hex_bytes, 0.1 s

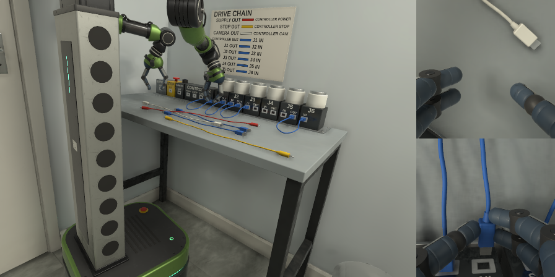R 33 194 1170, -7 99 10, -87 -11 49, 8, tips 0 -13 144, 12 12 146, -12 13 147. L -243 158 1211, 11 99 4, -99 11 -3, 46, tips 0 33 145, 12 -30 147, -12 -31 147. Base. Camera 1062, 3 32 95, 100 -8 0

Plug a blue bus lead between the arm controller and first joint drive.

7D87F57FE8017FF80EFFF800800800800800800800800800800800800800800800A17800800800800800800800800800800800800
